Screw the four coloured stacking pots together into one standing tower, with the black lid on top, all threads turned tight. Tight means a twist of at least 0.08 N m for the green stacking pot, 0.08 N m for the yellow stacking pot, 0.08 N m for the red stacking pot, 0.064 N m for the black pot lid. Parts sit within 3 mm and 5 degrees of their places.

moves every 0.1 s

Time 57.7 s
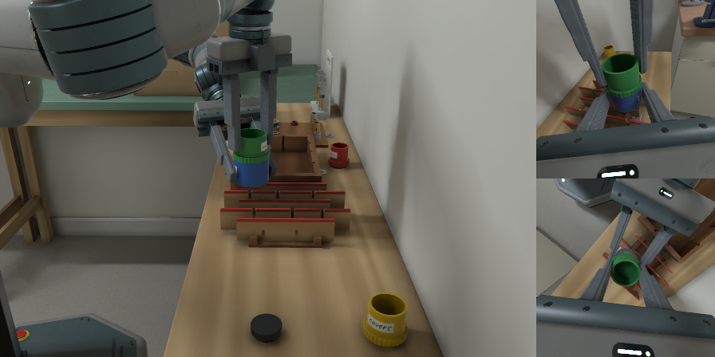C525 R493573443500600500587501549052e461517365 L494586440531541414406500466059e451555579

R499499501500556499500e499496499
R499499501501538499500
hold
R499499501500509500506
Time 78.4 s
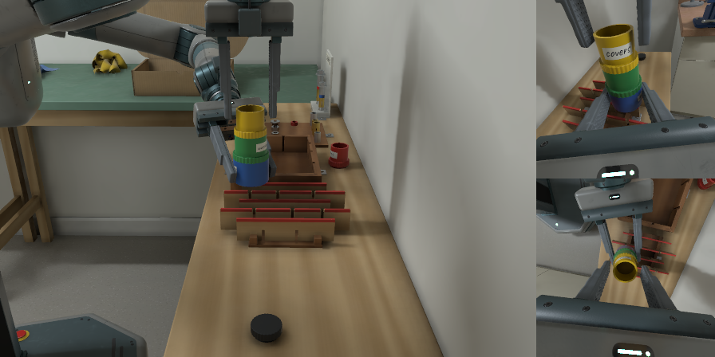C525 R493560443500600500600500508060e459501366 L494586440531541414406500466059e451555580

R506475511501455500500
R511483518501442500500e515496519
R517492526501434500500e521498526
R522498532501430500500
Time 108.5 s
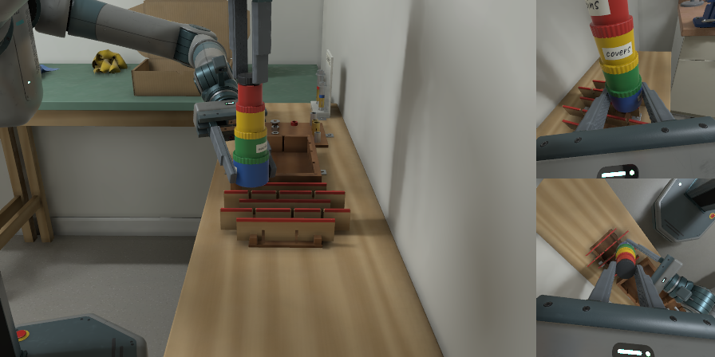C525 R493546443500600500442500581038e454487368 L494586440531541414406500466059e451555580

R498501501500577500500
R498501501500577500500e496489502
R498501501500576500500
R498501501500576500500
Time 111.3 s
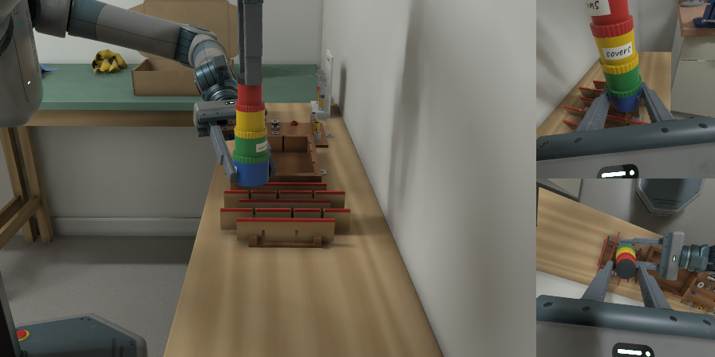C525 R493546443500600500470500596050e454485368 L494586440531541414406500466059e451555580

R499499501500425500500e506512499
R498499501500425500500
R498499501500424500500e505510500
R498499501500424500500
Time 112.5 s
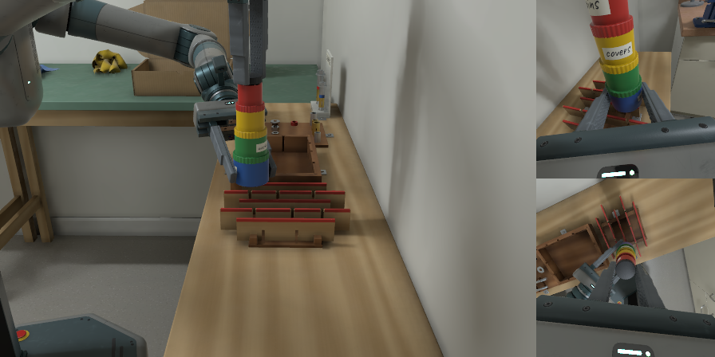C525 R493546443500600501455500411038e458495367 L494586440531541414406500466059e451555580

R499499501500486500500
R498499501499501500500
R498499501499510500495
R498499501500523500500e499495501
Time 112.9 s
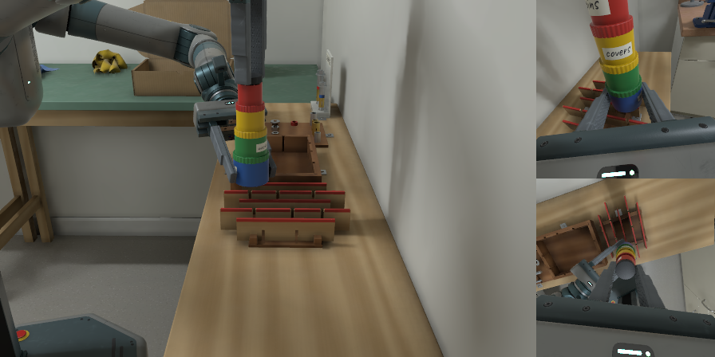C525 R493546443500600500456500410038e458496368 L494586440531541414406500466059e451555580

R499499501500536500500
R499499500500552500500
R498499500500564500500e497492501
R498499501500571500500
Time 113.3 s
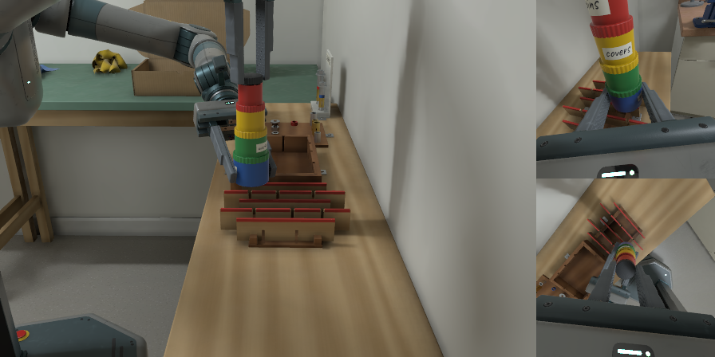C525 R493546443500600500415500448038e457494367 L494586440531541414406500466059e451555580

R498499501500574500500
R498499501500575500500e497490502
R499499501500576500500
R499499501500576500500
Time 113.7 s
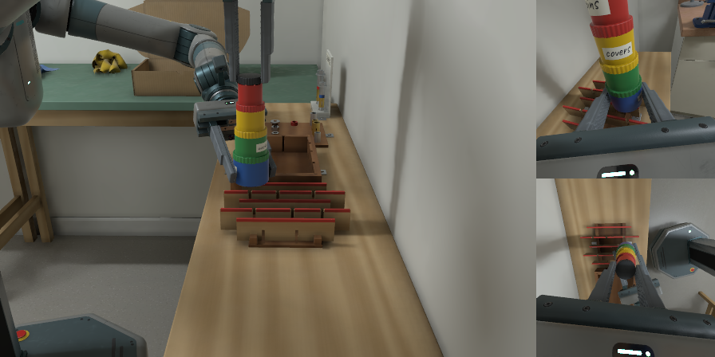C525 R493546443500600500404500527038e456490367 L494586440531541414406500466059e451555580

R498499501500576500500e497489502
R498499501500576500500
R498499501500576500500
R498499501500576500500e496489502
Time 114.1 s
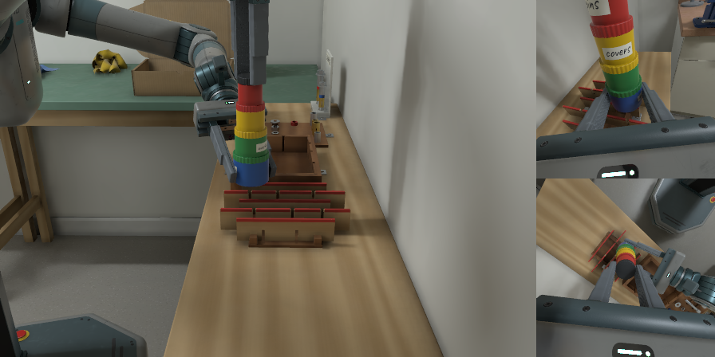C525 R493546443500600500456500590038e454487368 L494586440531541414406500466059e451555580

R499499501500575500500
R499499501500575500500
R499499501500576500500e496488503
R499499501500576500500
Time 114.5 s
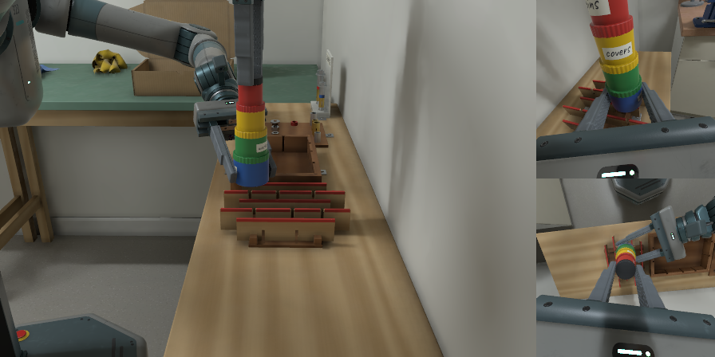C525 R493546443500600500536500593038e453483368 L494586440531541414406499466059e451555580

R498499501500576500500
R498499501500576500500e495487503
R498499501500575500500
R499499501500568499500
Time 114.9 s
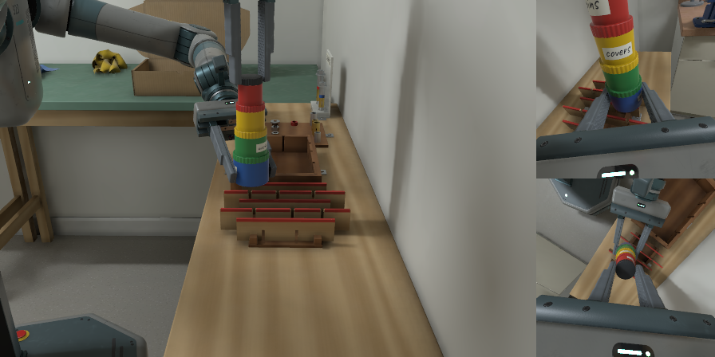C525 R493546443499600500593501536038e451479369 L494586440531541414406500466059e451555580

R499499501500558499500e495489503
R499499501500539500500
R499499500500522500500
hold
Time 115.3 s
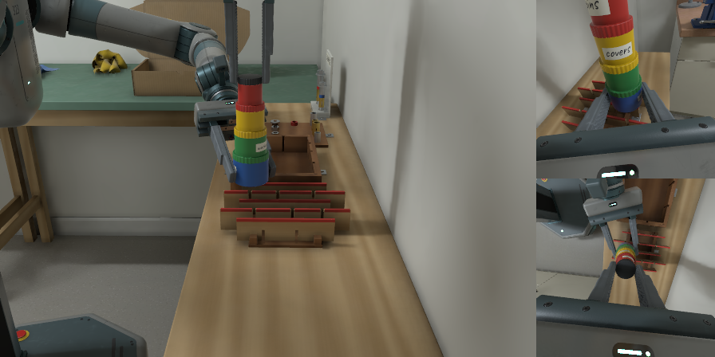C525 R493546443499600500600501496038e450476370 L494586440530541414406499467059e451554580

hold
hold
hold
L499498501500499499528
L499498502
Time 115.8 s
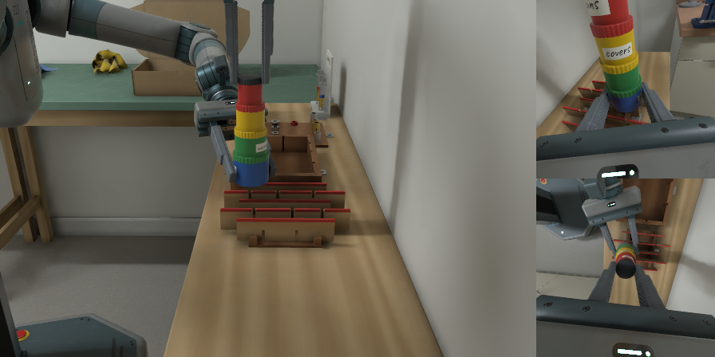C525 R493546443499600500600501494038e449476370 L494586439530541414406499467067e451554580

L498498505
R498498499 L496497510
R498498493 L492492520
R498498484 L489488530
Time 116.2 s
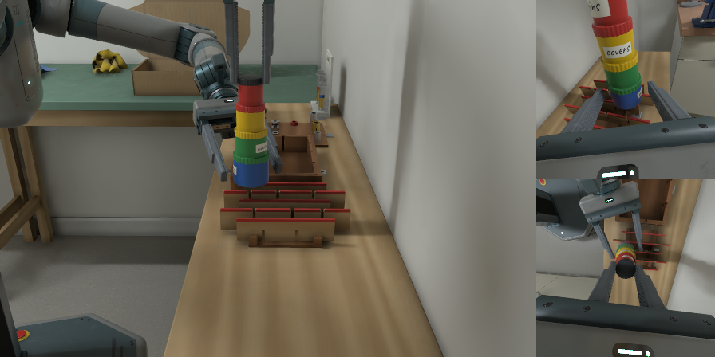C525 R493547442500600500600500493038e449476369 L493585442531541414406500466087e450555582

R498499468 L486484538e490489538
R498499453 L485484540e489486540
R497499441 L487487532e491487532
R497499434 L490491521500500500500e494490521
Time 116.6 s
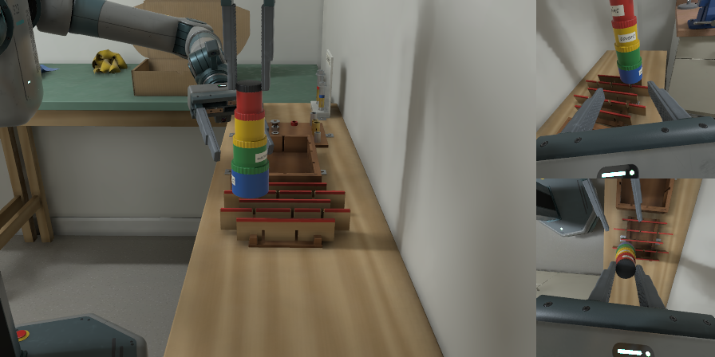C525 R493546429500600501600500493038e443482360 L489580454531541414406500466087e447552594

R497500434 L495495511
R498504437499500499500e475541467
R498515449
R498527462
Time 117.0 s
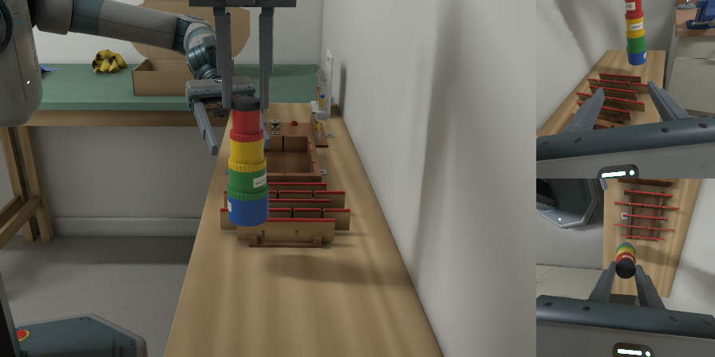C525 R493548409500600501600500493038e434495348 L488579456531541414406500466087e446551597

R498538477
R498543489
R498537496
R498528499e501516497
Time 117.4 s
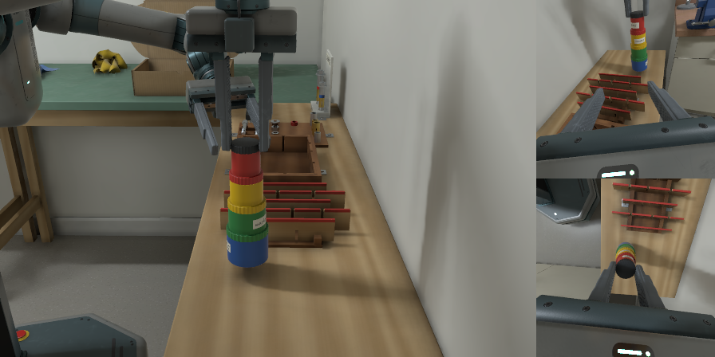C525 R492561403500600500600500493038e432504344 L488579456531541414406500466087e446551597

R499517500
R499510501
R499505501
R498502501
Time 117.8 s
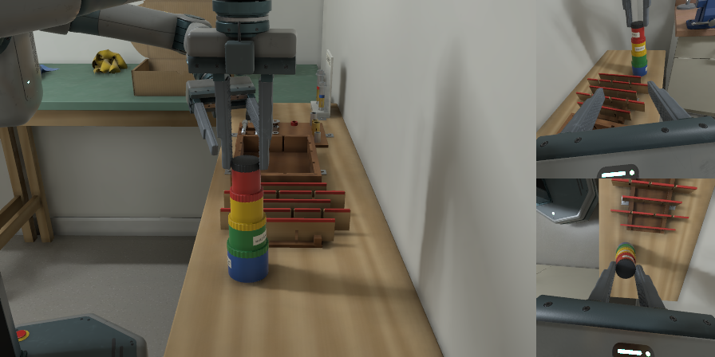C525 R493566403500600500600500493038e432507344 L488579456531541414406500466087e446551597

hold
hold
R499499501500500500524
R499498501
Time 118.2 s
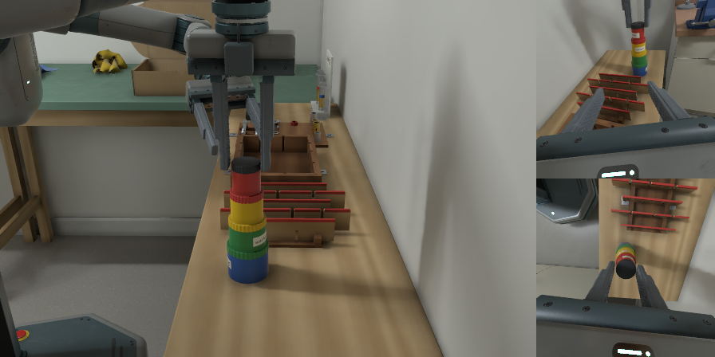C525 R492566403501600500600499493058e432507344 L488579456531541414406500466087e446551597

R499497501
R499494501500500500517
R498484501 L498498501
R498472501500500500517
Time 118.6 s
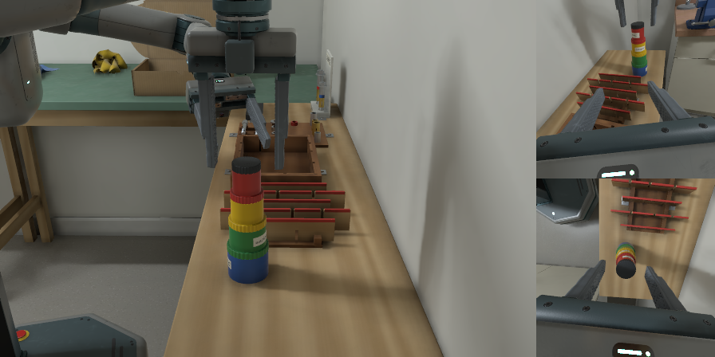C525 R492566403500600500600500493079e432506344 L488579456531541414406500466087e446551597

R498458501
R499450501
R499456501
R498468501
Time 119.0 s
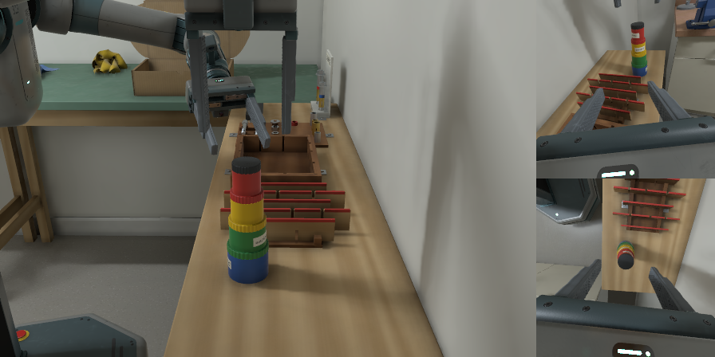C525 R492551403500600500600500493096e432502345 L488579456531541414406500466087e446551597

R498482501
hold
hold
R499498500
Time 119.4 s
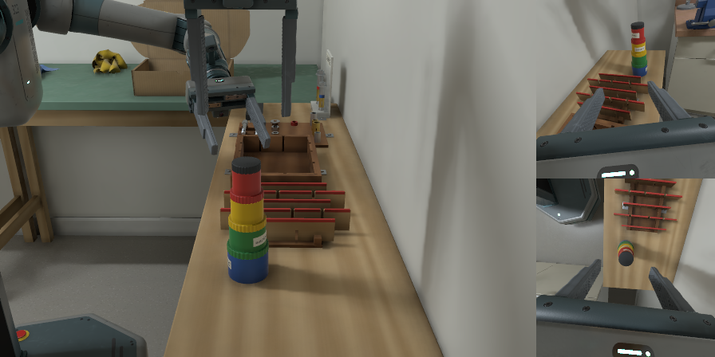C525 R492547403500600500600500493096e433501346 L488579456531541414406500466087e446551597

hold
hold
hold
hold
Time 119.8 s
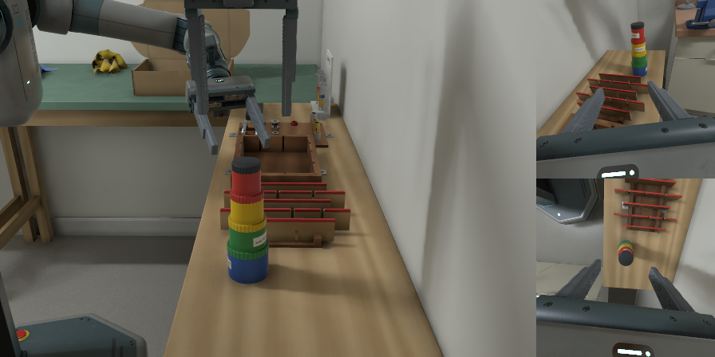C525 R492547403500600500600500493096e433501346 L488579456531541414406500466087e446551597

hold
hold
hold
hold
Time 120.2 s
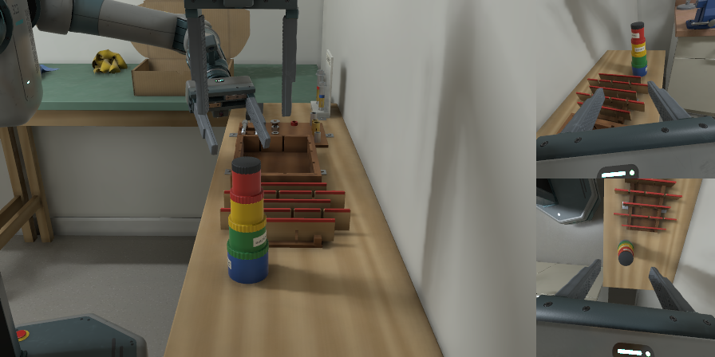C525 R492547403500600500600500493096e433501346 L488579456531541414406500466087e446551597

done
